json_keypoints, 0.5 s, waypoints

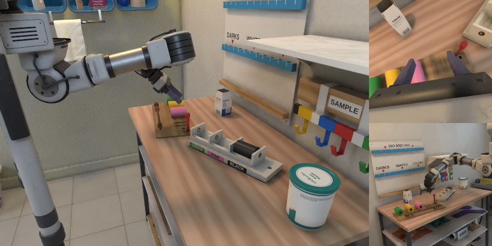R 739 77 930, 54 -45 -71, -64 -77 0, 72. Base. Camera 75 -785 1307, 57 71 -42, 77 -63 -3
{"arm": {"points": [674.2, 130.8, 1015.2, 768.2, 112.3, 929.5, 709.3, 41.7, 929.5]}, "base": [0.0, 0.0, 0.000]}

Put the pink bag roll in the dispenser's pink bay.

{"arm": {"points": [677.7, 191.5, 982.1, 774.5, 189.6, 896.7, 725.8, 108.1, 896.1]}, "base": [-0.4, 0.0, 0.000]}
